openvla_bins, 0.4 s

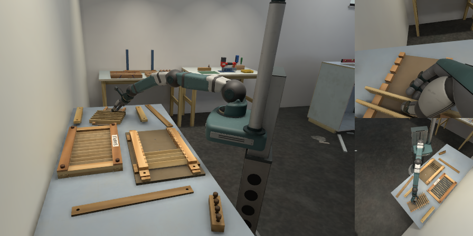R -449 -47 1637, -71 70 2, -2 -5 100, 13, tips 15 33 125, 21 61 125, 5 60 125. Base. Camera 617, 5 -93 -37

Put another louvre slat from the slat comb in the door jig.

128 128 129 129 128 128 9 128 133 128 128 124 128 128 124 128 128 128 128
